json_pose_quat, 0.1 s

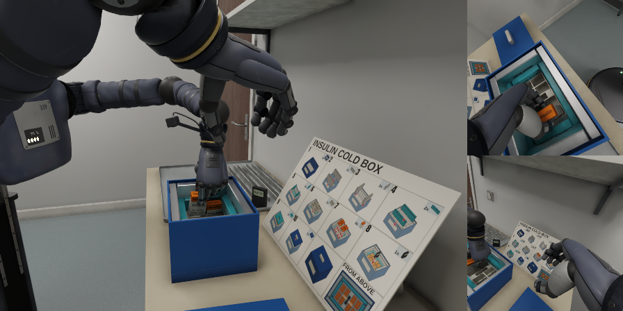R 685 -310 370, -5 47 -88, 78 57 26, 44, tips 15 17 124, 21 76 125, 4 76 125, -13 76 121, -27 79 109. L 547 6 125, -30 37 -88, -32 83 45, 13, tips 15 -28 124, 15 -65 125, 7 -45 62, -10 -42 56, -22 -42 51. Base. Camera 723 -671 435, -12 95 -27, 99 13 2
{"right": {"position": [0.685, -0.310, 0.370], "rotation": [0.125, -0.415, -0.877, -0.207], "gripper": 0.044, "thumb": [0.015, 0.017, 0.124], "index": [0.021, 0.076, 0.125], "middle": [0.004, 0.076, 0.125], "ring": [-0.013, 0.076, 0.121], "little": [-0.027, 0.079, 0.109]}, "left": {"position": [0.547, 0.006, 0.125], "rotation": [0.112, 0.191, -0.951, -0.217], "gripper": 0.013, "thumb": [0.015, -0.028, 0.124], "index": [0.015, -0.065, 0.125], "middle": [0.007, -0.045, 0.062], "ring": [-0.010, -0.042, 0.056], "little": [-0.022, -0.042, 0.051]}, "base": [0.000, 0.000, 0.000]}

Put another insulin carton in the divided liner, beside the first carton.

{"right": {"position": [0.685, -0.309, 0.370], "rotation": [0.124, -0.414, -0.877, -0.207], "gripper": 0.043, "thumb": [0.015, 0.018, 0.124], "ring": [-0.012, 0.077, 0.121]}, "left": {"position": [0.545, 0.008, 0.122], "rotation": [0.097, 0.194, -0.956, -0.199], "gripper": 0.000, "thumb": [0.015, -0.035, 0.122], "index": [0.016, -0.057, 0.123], "little": [-0.021, -0.041, 0.051]}}
